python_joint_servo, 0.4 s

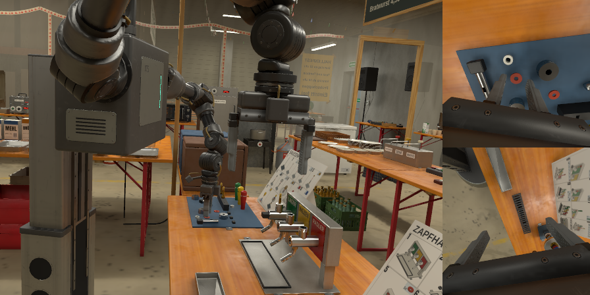R joints 140 47 -134 122 -70 25 -124, 437 -360 1170, 0 0 -100, 99 17 0, 110. L joints 69 77 -126 117 -38 -27 113, 248 476 800, 0 0 -100, 11 99 0, 38. Torso joints 826. Base. Camera 409 -989 1287, -8 99 -15, 99 9 7
right.servo_j([2.444, 0.823, -2.339, 2.124, -1.220, 0.437, -2.158])
right.gripper.move(0.110)
left.servo_j([1.202, 1.343, -2.197, 2.045, -0.668, -0.470, 1.964])
left.gripper.move(0.038)
torso.move(0.826)
base.move(0.000, 0.000, 0.000)

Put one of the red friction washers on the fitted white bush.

right.servo_j([2.447, 0.822, -2.339, 2.122, -1.222, 0.441, -2.159])
left.servo_j([1.122, 1.330, -2.135, 2.015, -0.647, -0.471, 1.944])
torso.move(0.825)
